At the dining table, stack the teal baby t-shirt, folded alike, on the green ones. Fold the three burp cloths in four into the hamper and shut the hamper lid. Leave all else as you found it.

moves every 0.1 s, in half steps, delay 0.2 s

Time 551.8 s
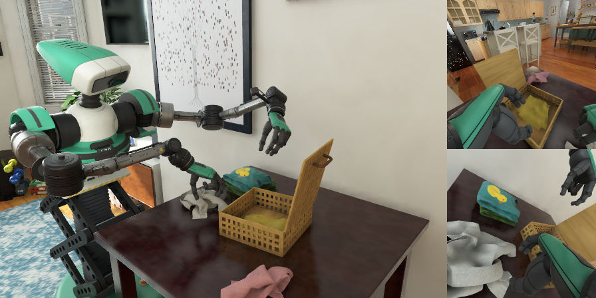C518 R484634529506600500598494521058t515510624i523583625m506583625r490540566l478539560e393586466 L536594532457586474461508592045t515483624i524423626m506423625r490459566l478461560e489587617

R519502509500480502500
R520502512500480500500
R522504512500482500500
R522506512500482502500
R524508512500482502500
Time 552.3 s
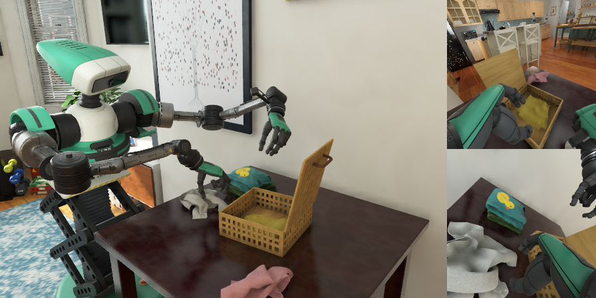C518 R490634532505600502591495540058t515510624i524583625m506583625r490540566l478539560e397587470 L536594532457586474461508592045t515483624i524423626m506423625r490459566l478461560e489587617

R526510513500480500500e520498524
R522512512500480500500
R517514507500482500500
R511516504500486500500
R506522503498490500500
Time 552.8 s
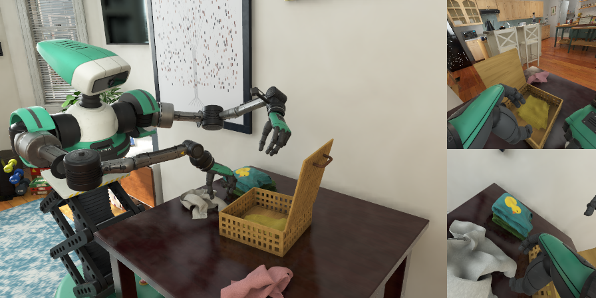C518 R496636536503600502584496555058t515510624i524583625m506583625r490540566l478539560e402588477 L536594532457586474461508592045t515483624i524423626m506423625r490459566l478461560e489587617

R502526500
R498530500
R498534500
R500532500
R500526500
